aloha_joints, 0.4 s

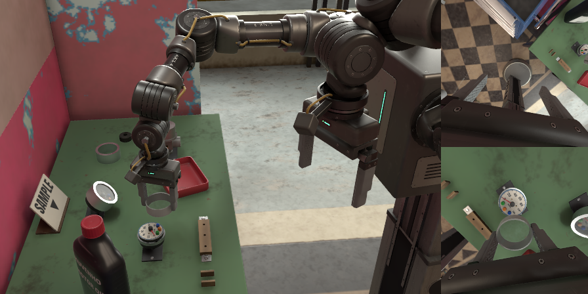R joints 96 8 -113 75 -70 11 95, 585 -106 106, 0 0 -100, 89 -46 0, 68. L joints 158 43 -118 137 -70 49 -160, 331 281 418, 0 0 -100, 34 -94 0, 110. Torso joints 892. Base. Camera 618 833 862, -17 -82 -54, -98 21 -1
[2.764, 0.753, -2.059, 2.384, -1.220, 0.847, -2.793, 1.00, 1.667, 0.144, -1.967, 1.314, -1.224, 0.191, 1.664, 0.61, 0.892, 0.000, 0.000, 0.000]

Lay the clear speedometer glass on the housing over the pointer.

[2.763, 0.751, -2.057, 2.383, -1.218, 0.848, -2.791, 1.00, 1.637, -0.016, -2.021, 1.045, -1.203, 0.279, 1.493, 0.59, 0.892, 0.000, 0.000, 0.000]
